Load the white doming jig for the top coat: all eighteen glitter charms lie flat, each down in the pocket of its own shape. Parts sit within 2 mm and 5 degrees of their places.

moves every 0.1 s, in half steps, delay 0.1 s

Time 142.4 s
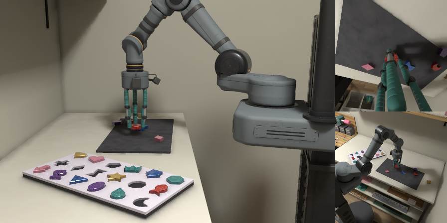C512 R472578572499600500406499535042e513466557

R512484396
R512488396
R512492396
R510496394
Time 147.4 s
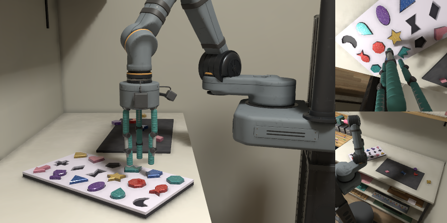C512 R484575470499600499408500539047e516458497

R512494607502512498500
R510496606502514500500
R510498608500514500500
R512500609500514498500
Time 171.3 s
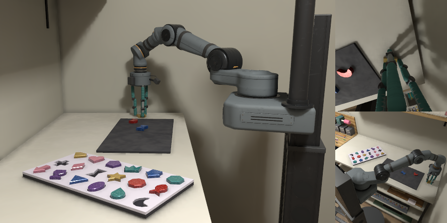C512 R469589669500600500466500594040e508496629

R499470496500500500490
R493458476502500500490
R488456450500502500500
R480460422
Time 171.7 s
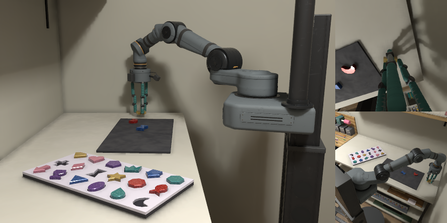C512 R469584667500600500466500594039e509492627

R475470403
R474480392500502498500
R474484390
R474488390498502498500
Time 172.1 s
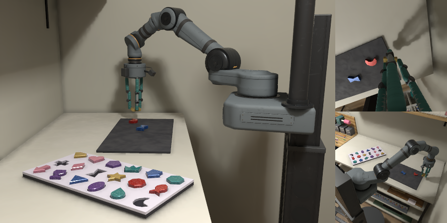C512 R464577648499600501468499595039e507479614

R474490392498504500500e489476445
R474494392
R475494395498502500500
R474494392
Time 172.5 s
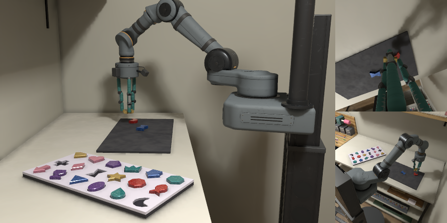C512 R458575625500600501470499595039e505472601

R472496390498502498500
R472498390
R472498392500502500500
R472498392
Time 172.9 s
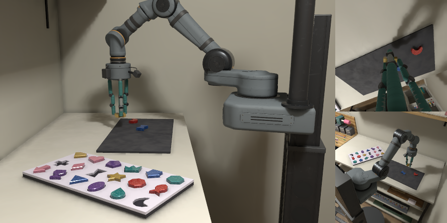C512 R452574601500600500471500596039e500469587

R474500392498502500500
R474500392498504500500
R472502392
R472502392
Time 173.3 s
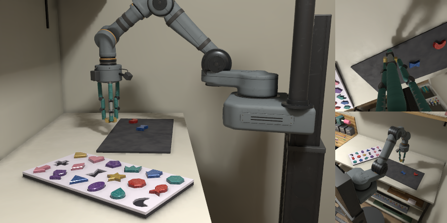C512 R446573578500600500473500596039e496469573

R472502392500502502500
R472502392
R472502392500502500500
R472502392500502500500
